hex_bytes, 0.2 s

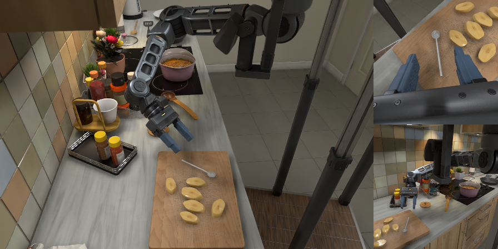R -12 598 667, 67 56 -48, -58 0 -82, 60. Camera 1604, 0 62 79, 100 0 0

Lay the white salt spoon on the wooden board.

8348057BA7FA7F57F65DC
